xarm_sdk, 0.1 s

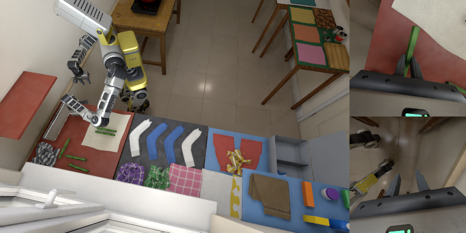R 345 -81 834, 0 0 -100, 99 -17 0, 39. L 414 187 817, 1 0 -100, 24 97 0, 15. Base. Camera -36 958 1980, -16 -41 -90, -94 33 2
right.set_servo_cartesian([345.1, -81.3, 833.9, 179.9, 0.2, 80.4])
right.set_gripper_position(300)
left.set_servo_cartesian([414.4, 187.2, 817.5, -179.8, 0.4, 166.1])
left.set_gripper_position(116)
base.move(0.0, 0.0, 0.0)

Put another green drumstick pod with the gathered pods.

right.set_servo_cartesian([344.9, -81.2, 834.0, 179.9, 0.2, 80.4])
left.set_servo_cartesian([385.1, 215.6, 823.8, -179.9, -0.2, 162.9])
left.set_gripper_position(74)
